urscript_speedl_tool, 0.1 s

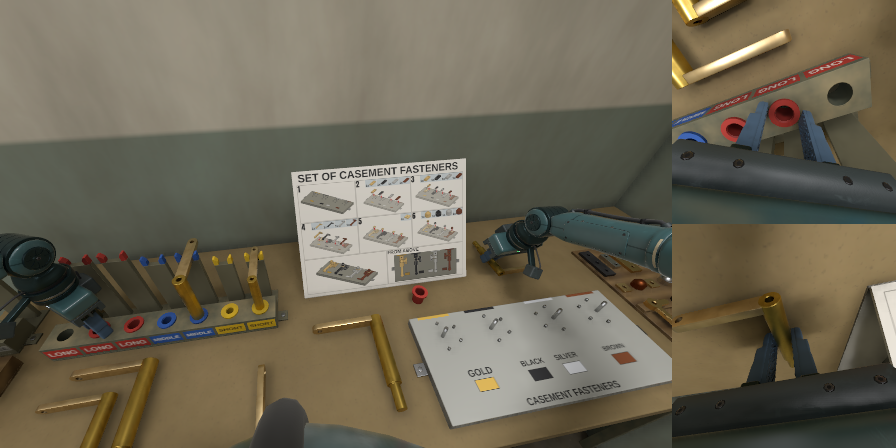R 417 549 521, -8 92 39, -98 0 -20, 18. L -479 512 297, 0 100 1, -91 0 41, 38. Base. Camera 571, 0 64 77, 100 0 0

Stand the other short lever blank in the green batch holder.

speedl(in_tool([-0.053, 0.009, -0.131, 0.03, -0.07, -0.21]), a=5) # right
rq_move(255) # right
speedl(in_tool([0.000, 0.000, 0.000, 0.00, 0.00, 0.00]), a=5) # left
rq_move(177) # left
set_base([0.000, 0.000, 0.00])
